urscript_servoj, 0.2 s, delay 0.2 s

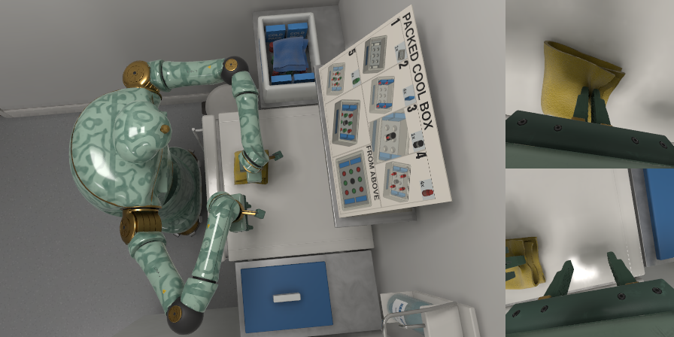R joints 152 53 -114 135 -112 98 -136, 459 -221 96, 32 -7 -94, 4 -100 9, 60. L joints 119 3 -91 90 -114 109 53, 483 -55 33, -1 0 -100, 3 -100 0, 7. Torso joints 157. Base. Camera 470 -306 1277, 1 21 -98, 100 -5 0
servoj([2.6579, 0.9288, -1.9850, 2.3516, -1.9532, 1.7061, -2.3766]) # right
rq_move(116) # right
servoj([2.0721, 0.0559, -1.5941, 1.5708, -1.9859, 1.8991, 0.9303]) # left
rq_move(239) # left
set_torso([0.157])
set_base([0.000, 0.000, 0.0000])

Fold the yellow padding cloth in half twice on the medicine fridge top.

servoj([2.0889, 0.0556, -1.5866, 1.5643, -1.9749, 1.9115, 0.9196]) # left
rq_move(246) # left
